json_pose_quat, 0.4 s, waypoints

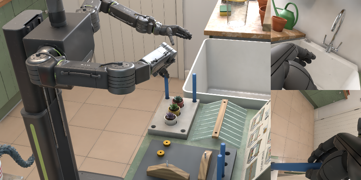R 426 157 150, 28 34 -90, -77 63 0, 10, tips 12 28 105, 20 50 106, 5 51 105, -9 35 48, -18 34 44. L 447 396 206, 70 -58 -43, -68 -73 -12, 81, tips 13 10 103, 18 -89 104, 3 -90 105, -11 -90 102, -24 -88 86. Base. Camera 820 -1308 1043, -29 79 -53, 95 29 -8
{"right": {"position": [0.426, 0.157, 0.150], "rotation": [0.202, -0.416, 0.881, 0.096], "gripper": 0.010, "thumb": [0.012, 0.028, 0.105], "index": [0.020, 0.050, 0.106], "middle": [0.005, 0.051, 0.105], "ring": [-0.009, 0.035, 0.048], "little": [-0.018, 0.034, 0.044]}, "left": {"position": [0.447, 0.396, 0.206], "rotation": [0.147, 0.774, -0.339, 0.515], "gripper": 0.081, "thumb": [0.013, 0.010, 0.103], "index": [0.018, -0.089, 0.104], "middle": [0.003, -0.090, 0.105], "ring": [-0.011, -0.090, 0.102], "little": [-0.024, -0.088, 0.086]}, "base": [0.000, 0.000, 0.000]}

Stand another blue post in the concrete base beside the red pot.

{"right": {"position": [0.427, 0.157, 0.151], "thumb": [0.012, 0.027, 0.105], "index": [0.020, 0.051, 0.106], "middle": [0.005, 0.052, 0.105]}, "left": {"rotation": [0.147, 0.773, -0.339, 0.515]}}
